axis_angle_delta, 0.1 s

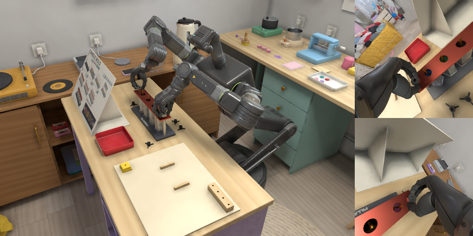R 522 -148 134, -1 0 -100, 56 -83 0, 21, tips 15 29 124, 24 66 125, 6 65 124, -10 41 57, -21 40 52. L 521 124 134, -1 0 -100, -99 17 1, 22, tips 14 -29 124, 23 -65 124, 7 -66 124, -10 -41 58, -22 -41 52. Base. Camera 1009 1128 878, -40 -72 -57, -88 48 0

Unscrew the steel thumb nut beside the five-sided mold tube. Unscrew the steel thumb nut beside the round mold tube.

right position: 0.1 0.0 0.0; rotation: 0.01 0.00 1.00 25.9; gripper: 0.6; thumb: 0.1 1.7 -0.5; index: -0.1 -0.9 -0.2; middle: 0.0 -0.7 -0.2; ring: 0.0 0.1 -0.1; little: 0.1 0.0 0.0
left position: 0.1 0.0 0.1; rotation: 0.02 -0.01 1.00 26.2; gripper: 0.7; thumb: 0.3 -1.7 -0.5; index: -0.1 0.7 -0.2; middle: 0.0 0.6 -0.2; ring: 0.0 0.0 -0.1; little: 0.0 -0.1 -0.2
base: 0.0 0.0 0.0
